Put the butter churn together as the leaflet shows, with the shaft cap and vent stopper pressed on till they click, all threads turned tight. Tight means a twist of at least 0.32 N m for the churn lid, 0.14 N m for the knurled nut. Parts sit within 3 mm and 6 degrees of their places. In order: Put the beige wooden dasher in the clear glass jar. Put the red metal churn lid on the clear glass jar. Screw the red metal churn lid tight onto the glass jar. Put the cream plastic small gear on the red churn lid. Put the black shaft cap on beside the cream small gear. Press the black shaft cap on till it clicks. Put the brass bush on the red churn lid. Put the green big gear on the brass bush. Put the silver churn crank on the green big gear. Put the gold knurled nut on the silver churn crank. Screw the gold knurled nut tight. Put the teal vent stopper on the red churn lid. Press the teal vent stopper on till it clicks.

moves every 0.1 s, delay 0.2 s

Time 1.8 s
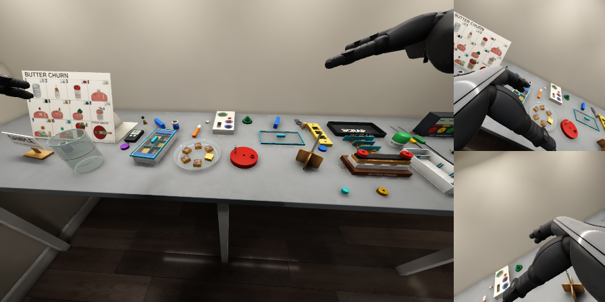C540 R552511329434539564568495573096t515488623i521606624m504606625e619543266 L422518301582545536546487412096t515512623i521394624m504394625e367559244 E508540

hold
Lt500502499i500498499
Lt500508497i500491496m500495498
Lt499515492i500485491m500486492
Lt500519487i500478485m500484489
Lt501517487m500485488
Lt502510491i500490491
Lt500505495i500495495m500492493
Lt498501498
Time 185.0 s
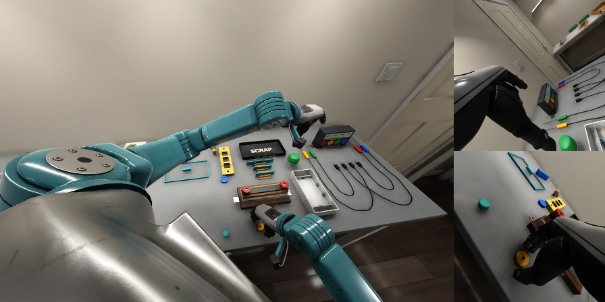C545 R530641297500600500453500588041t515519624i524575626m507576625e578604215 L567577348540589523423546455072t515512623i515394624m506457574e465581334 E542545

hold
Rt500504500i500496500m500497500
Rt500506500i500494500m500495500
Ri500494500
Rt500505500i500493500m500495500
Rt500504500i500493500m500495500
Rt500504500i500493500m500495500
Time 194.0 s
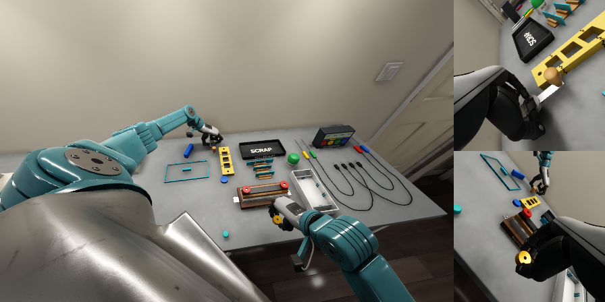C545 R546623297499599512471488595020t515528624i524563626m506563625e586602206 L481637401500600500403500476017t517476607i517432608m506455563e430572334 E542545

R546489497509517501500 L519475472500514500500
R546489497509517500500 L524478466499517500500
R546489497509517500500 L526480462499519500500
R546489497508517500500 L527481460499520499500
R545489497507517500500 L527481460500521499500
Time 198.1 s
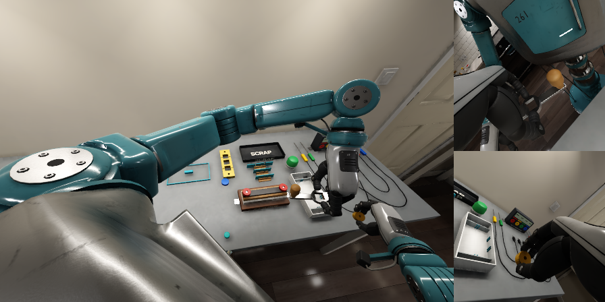C545 R601618296516590541534456583020t514528624i524563626m506563625e587603186 L556586294500600500507500600017t517476607i517432608m506455563e496560333 E542545

Re492483497 L500501500e495489496
Re492483497 Le495489496
Re492483498 L500500500e496488496
Re492483499 Le496488496
Re492483499 Le496488496
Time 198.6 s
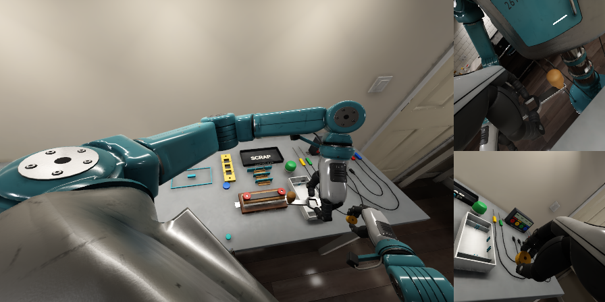C545 R603629298516590541534456583020t514528624i524563626m506563625e585605186 L557597296500600500507500600017t517476607i517432608m506455563e495565332 E542545

Re493483500 Le496488496
Re493483500 Le497488496
Re493483501 Le497488496
Re492483501 Le497488496
Re492483502 L500499500e497488496
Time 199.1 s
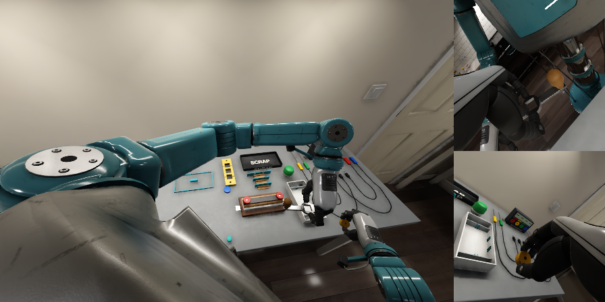C545 R603640299516590541534456583020t514528624i524563626m506563625e582607186 L558608297500600500507500600017t517476607i517432608m506455563e495569331 E542545

Re493483502 Le497487496
Re493483503 Le498487496
Re493483503 Le498487495
R500499500e494485503 L500499500e498489496
Re495489503 Le499492497
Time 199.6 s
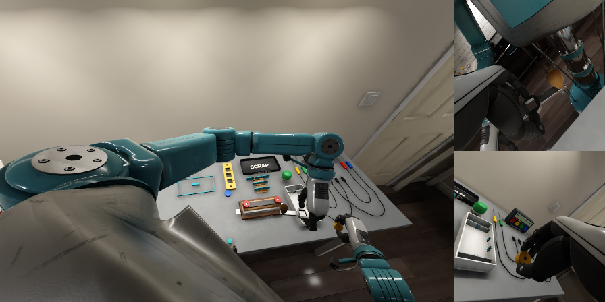C545 R604651300516590541534456583020t514528624i524563626m506563625e578609188 L559619298500600500507500600017t517476607i517432608m506455563e494573329 E542545

Re497493502 Le499494498
hold
Re499496501 Le499497499
hold
hold
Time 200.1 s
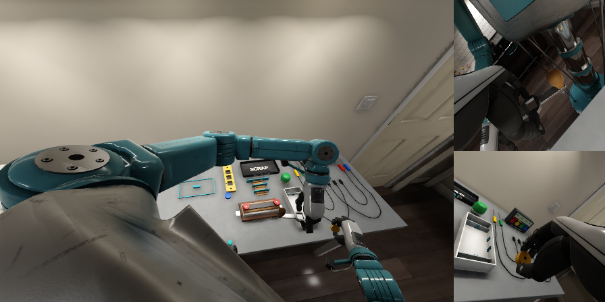C545 R604655300516590541534456583020t514528624i524563626m506563625e577609190 L559624298500600500507500600017t517476607i517432608m506455563e494575328 E542545

hold
hold
B499501500
B494505502
B487511506
B479518509
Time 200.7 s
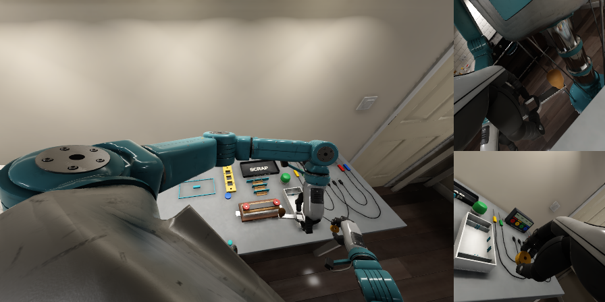C545 R604656300516590541534456583020t514528624i524563626m506563625e576609190 L559624298500600500507500600017t517476607i517432608m506455563e493575328 E542545

B471524512
B464530515
B459534517
B455537519
B452540520
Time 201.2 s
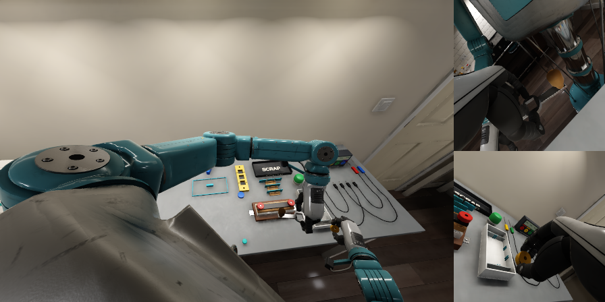C545 R604656300516590541534456583020t514528624i524563626m506563625e574609190 L559624298500600500507500600017t517476607i517432608m506455563e490575327 E542545

B450542521
B450542521
B451540521
B453538520
B457536518
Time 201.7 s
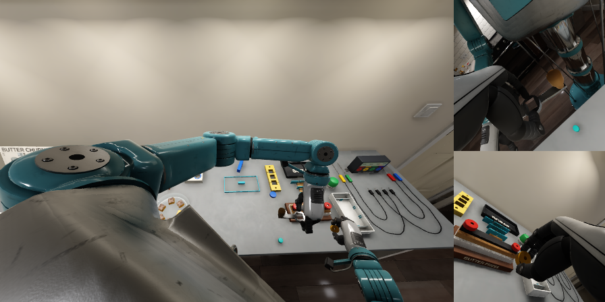C545 R604655300516590541534456583020t514528624i524563626m506563625e574609190 L559624298500600500507500600017t517476607i517432608m506455563e491575327 E542545

B462532516
B467527514
B474522511
R502500499 B482516507
B490509504
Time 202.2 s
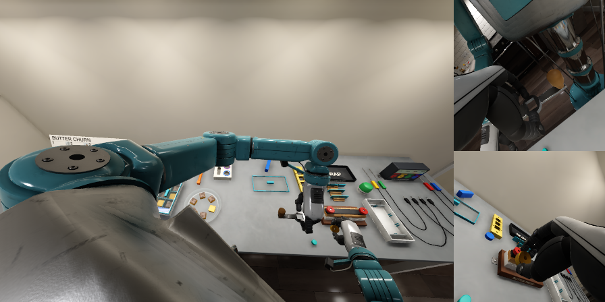C545 R605655300516590541534456583020t514528624i524563626m506563625e576609190 L559624298500600500507500600017t517476607i517432608m506455563e493575328 E542545

hold
B498504502
B495510504
B491516506
B488522508
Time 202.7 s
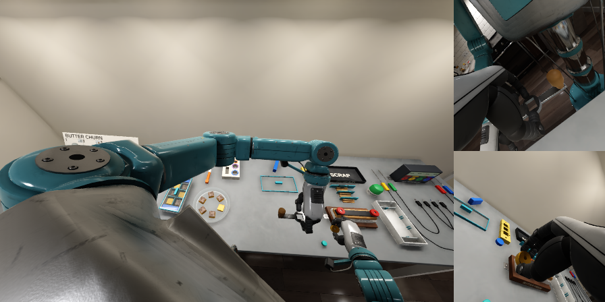C545 R604656300516590541535456583020t514528624i524563626m506563625e575609190 L558624298500600500507500600017t517476607i517432608m506455563e492575328 E542545

B485528510
B482534512
B479539513
B476543515
B474546517
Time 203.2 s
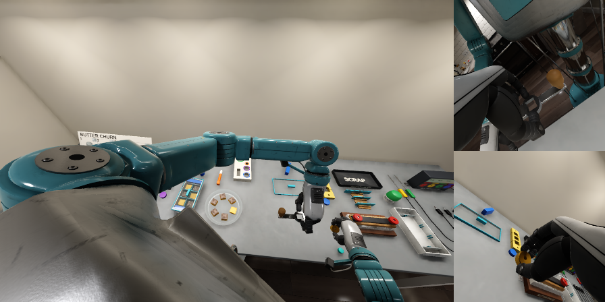C545 R604655300516590541534456583020t514528624i524563626m506563625e574609191 L558624298500600500507500600017t517476607i517432608m506455563e491575329 E542545

B472550518
B470553519
B469556521
B468558522
B466560522
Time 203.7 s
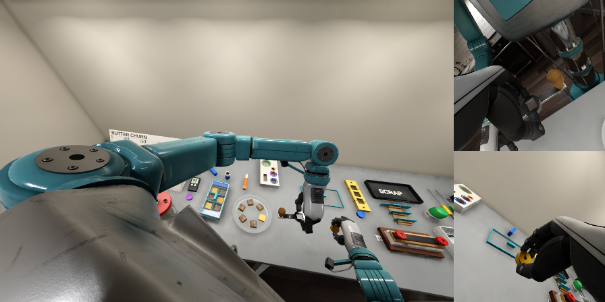C545 R604655300516590541534456583020t514528624i524563626m506563625e573609191 L559624298500600500507500600017t517476607i517432608m506455563e490575329 E542545

B466561522
B466562522
B465562522
B465561522
B467560522
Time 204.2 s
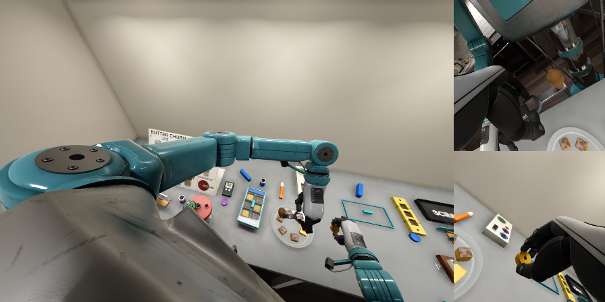C545 R604655300516590541534456583020t514528624i524563626m506563625e573609191 L559624298500600500507500600017t517476607i517432608m506455563e490575329 E542545

L500499499 B468558522
B469556521
B470553519
B472550518
B474547517
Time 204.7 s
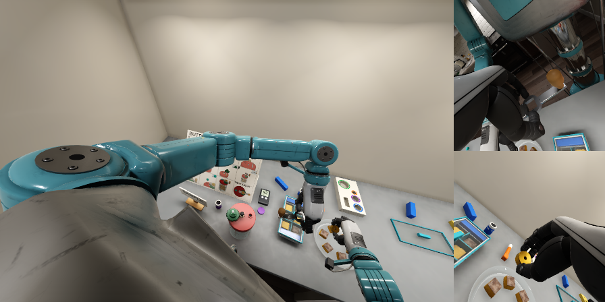C545 R604655300516590541534456583020t514528624i524563626m506563625e574609191 L559624298500600500507500600017t517476607i517432608m506455563e491575328 E542545

Rt501516496i498489497 B477542515
B480537514
B482533512
B485528510
B488522508
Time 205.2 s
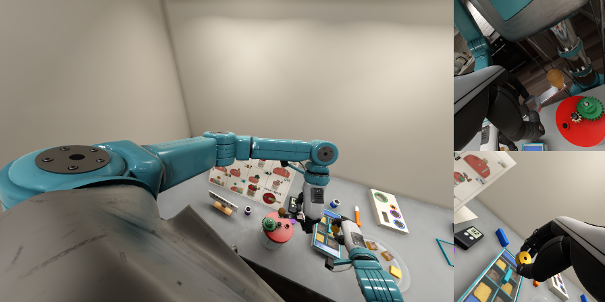C545 R604655300516590541534456583020t512528625i524562626m506563625e576609190 L559624298500600500507500600017t517476607i517432608m506455563e492575328 E542545

Rt504517496 B491516506
B494511504
hold
hold
hold
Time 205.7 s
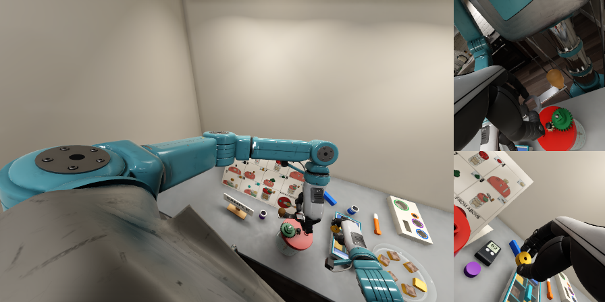C545 R604655300516590541534456583020t513528625i524562626m506563625e577609190 L559624298500600500507500600017t517476607i517432608m506455563e495575328 E542545

hold
hold
hold
hold
hold
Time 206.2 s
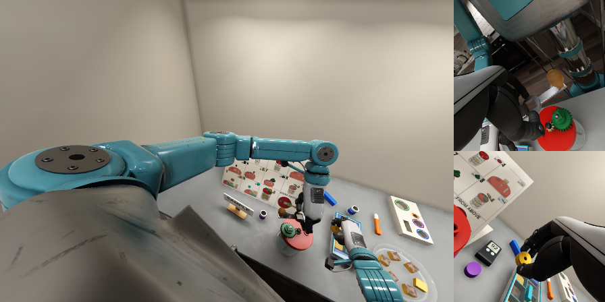C545 R604655300516590541534456583020t513528625i524562626m506563625e577609190 L559624298500600500507500600017t517476607i517432608m506455563e495575328 E542545

E499501
Rt505517495 E486505
E459514
E425526
E396537
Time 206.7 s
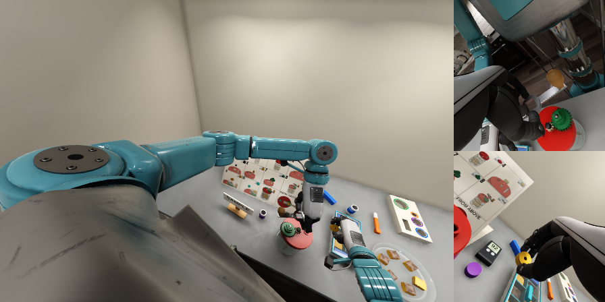C545 R602655303515590541532456584020t513528625i524562626m506563625e578609192 L557623300500600500504500600017t517476607i517432608m506455563e491575328 E541546

E380543
E380542
E398536
E430524
hold
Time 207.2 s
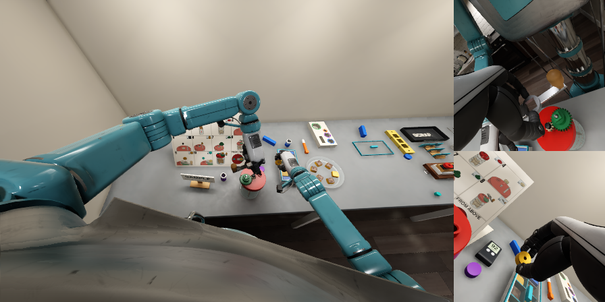C557 R546651349490590543481456588020t514528625i524563626m506563625e586605243 L510620322500600500449500586017t517476607i517432608m506455563e440571310 E508557

hold
hold
hold
hold
hold
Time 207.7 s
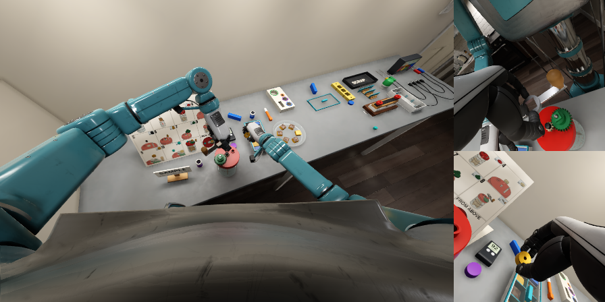C561 R524650357483590540465456583020t514528625i524563626m506563625e583604260 L493619323500600500434500575017t517476607i517432608m506455563e427570299 E497561

Rt502516495 L500500500
L500504500
L500510499
L500518498
L500524498
L500526499
L500524499
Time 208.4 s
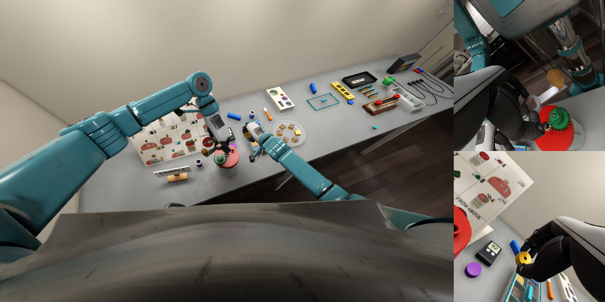C561 R524650357483590540465456583020t513528624i524563626m506563625e583604260 L493624323500600500434500575017t517476607i517432608m506455563e428573297 E497561

L500517499
L500510500
hold
hold
hold
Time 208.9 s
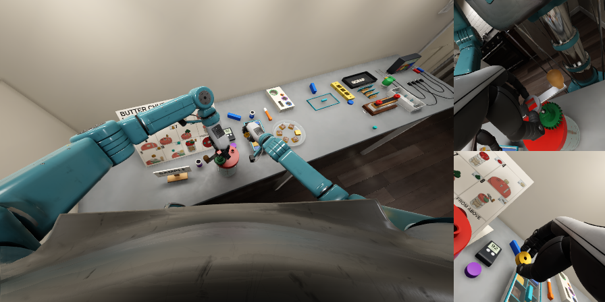C561 R524650357483590540465456583020t513528624i524563626m506563625e583604260 L493634323500600500434500575017t517476607i517432608m506455563e430576296 E497561

L500502500
L500504500500499499500
L499507500499499497500
L498508501498499497500
L498509501498499497500
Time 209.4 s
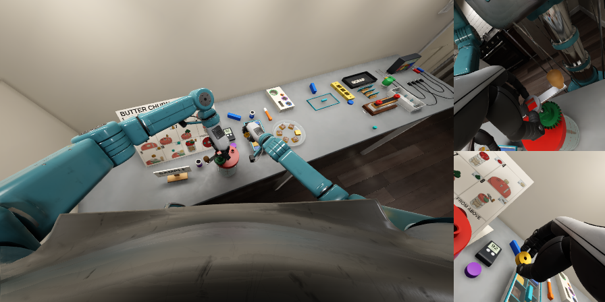C561 R524650357483590540465456583020t513528624i524563626m506563625e583604260 L493635323501600500434501575017t517476607i517432608m506455563e430577295 E497561

L499509500499499497500
L499509500499499498500
L499507500499499498500
L500506500
L500505500
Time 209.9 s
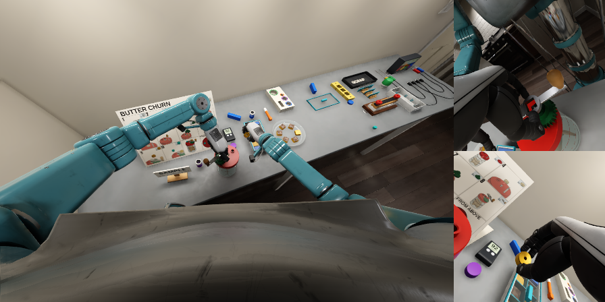C561 R524650357483590540465456583020t513528624i524563626m506563625e583604260 L493640323506600497433507574017t517476607i517432608m506455563e430579294 E497561

L501504500
L501503500
L502502500
L503502499
L504502499500500502500
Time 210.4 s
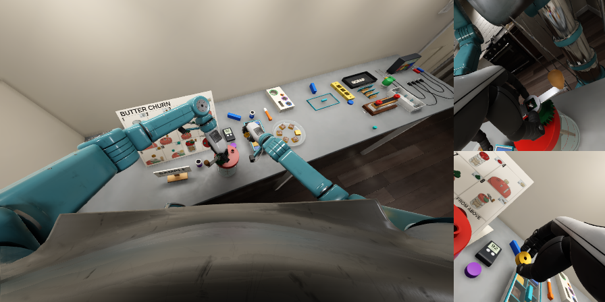C561 R524650357483590540465456583020t513528624i524563626m506563625e583604260 L493642323507600497432507573017t517476607i517432608m506455563e431580294 E497561

L503501500501500504500
L502500500501500506500
L501501500501500508500
L502501500501500509500
L502501500500500508500
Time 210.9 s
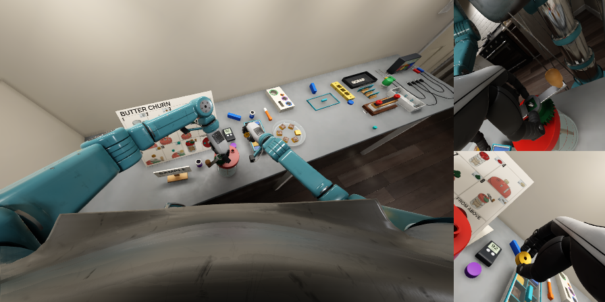C561 R524650357483590540465456583020t513528624i524563626m506563625e583604260 L494643323500600497432502573017t517476607i517432608m506455563e434579295 E497561

Rt504516496i498489496 L501501500500500507500
L500500500501500505500
L500500500
hold
hold
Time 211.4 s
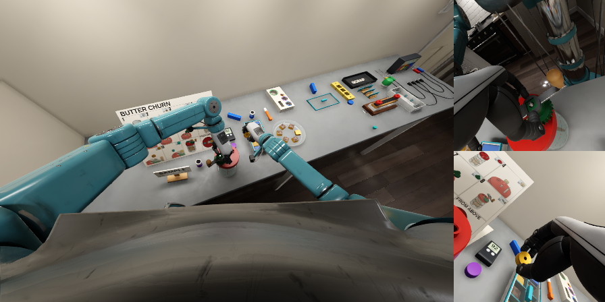C561 R524650357483590540465456583020t514528624i524562626m506563625e583604260 L494644323488599499432493573017t517476607i517432608m506455563e438577296 E497561

hold
L499501500
L499502500
L499502500
hold
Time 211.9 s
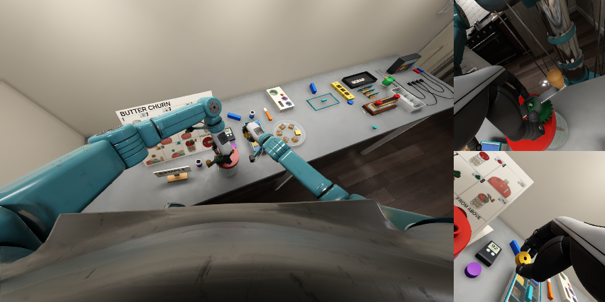C561 R524650357483590540465456583020t514528625i524562626m506563625e583604260 L494644323488599499432493573017t517476607i517432608m506455563e438577296 E497561

hold
hold
L500500500
hold
L501499500
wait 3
L500500500t500498499i501503499
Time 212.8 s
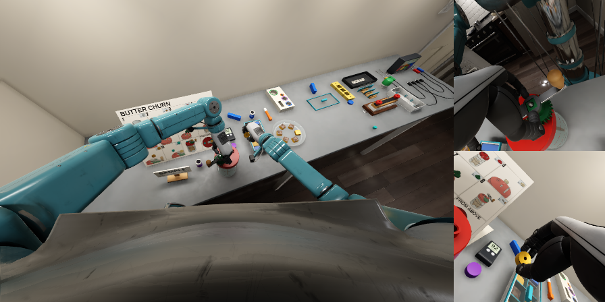C561 R524650357483590540465456583020t514528625i524562626m506563625e583604260 L494644323488599499432493573017t517476607i517432608m506455563e438577296 E497561

Lt500500499i500501500
Lt500501500i500499500
Lt500502500i500498500
Lt500503500i500497500
Lt499503500i499497500
Lt499505500i499494500m500501504
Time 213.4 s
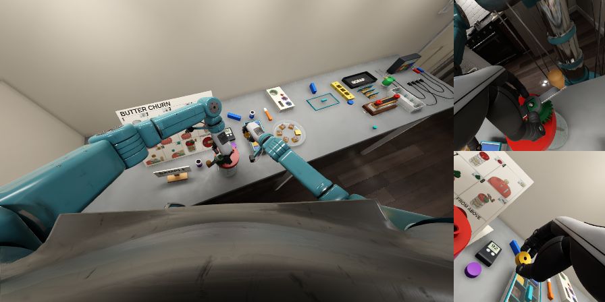C561 R524650357483590540465456583020t514528625i524562626m506563625e583604260 L494644323488599499432493573020t517478607i517430608m506455563e438577296 E497561

Lt499503500m500501506
Lt500502500m500500507
Lm500500506
Lm500500505
Rt502517495 Lm500500504
